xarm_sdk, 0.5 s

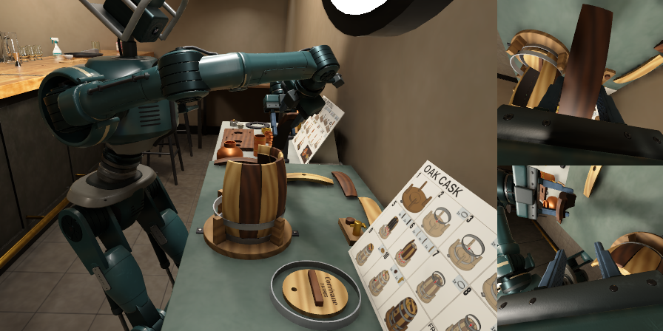R 460 101 324, -45 55 -71, 71 -26 -65, 46. L 402 260 231, 30 -46 -84, 84 54 0, 50. Base. Camera 705 -790 531, -35 87 -36, 92 38 4
right.set_servo_cartesian([460.1, 101.4, 324.0, -137.3, -15.6, 55.6])
right.set_gripper_position(355)
left.set_servo_cartesian([402.2, 260.1, 231.1, 179.9, 33.2, 122.6])
left.set_gripper_position(383)
base.move(0.0, 0.0, 0.0)

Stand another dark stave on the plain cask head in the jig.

right.set_servo_cartesian([466.9, 159.2, 323.8, -122.6, -0.4, 33.5])
left.set_servo_cartesian([401.5, 260.3, 230.4, 179.7, 33.1, 122.5])
left.set_gripper_position(308)
base.move(-0.1, -0.1, 0.0)
